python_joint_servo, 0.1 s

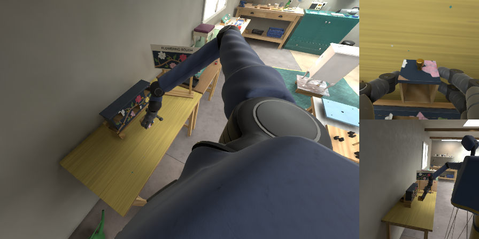R joints 88 56 -120 121 -43 -32 36, 669 -275 101, 38 12 -92, -29 96 1, 65, tips 0 -44 176, 15 43 178, -15 43 178. Torso joints 903. Base. Camera 110 -60 860, 43 -42 -80, -70 -71 0
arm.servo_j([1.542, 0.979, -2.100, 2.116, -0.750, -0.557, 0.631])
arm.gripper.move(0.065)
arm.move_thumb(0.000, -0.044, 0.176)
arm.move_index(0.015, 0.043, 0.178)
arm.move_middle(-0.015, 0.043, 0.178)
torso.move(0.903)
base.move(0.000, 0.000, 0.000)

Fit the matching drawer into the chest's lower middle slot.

arm.servo_j([1.553, 0.984, -2.094, 2.123, -0.766, -0.550, 0.639])
arm.gripper.move(0.050)
arm.move_thumb(0.000, -0.031, 0.174)
arm.move_index(0.015, 0.033, 0.177)
arm.move_middle(-0.015, 0.032, 0.176)
